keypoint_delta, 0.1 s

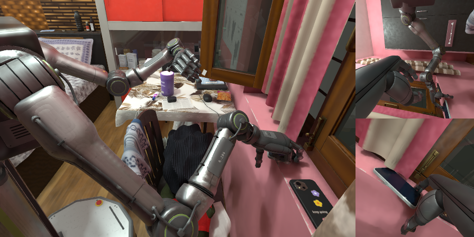R 351 506 497, 35 94 -2, 93 -35 -6, 108, tips 18 -8 148, 28 119 150, 8 117 149, -12 48 79, -25 46 71. L 72 299 745, 65 46 -61, 44 43 79, 38, tips 18 -28 148, 25 -84 149, 5 -83 149, -15 -84 145, -33 -87 130. Camera 1400, 0 55 84, 100 0 0

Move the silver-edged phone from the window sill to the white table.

R500501500502498499494504499t500499499i501504498m500499499r500500500l501500499 L500500500498498497502502504t500500500i500500500m500500500r500500500l500500500
